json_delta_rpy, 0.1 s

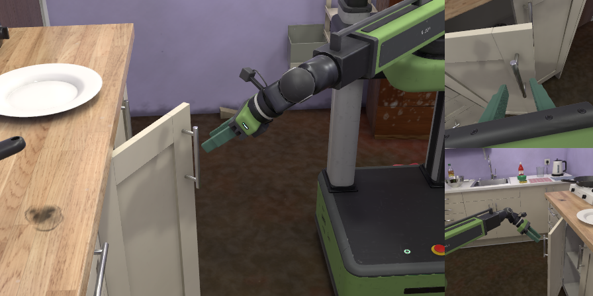R 398 -622 803, -29 -70 -65, -93 38 0, 42. Camera 1700 -638 1571, -85 3 -52, 4 100 -2

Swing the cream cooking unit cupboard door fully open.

{"arm": {"position": {"x": 0.1, "y": 0.0, "z": -9.7}}}
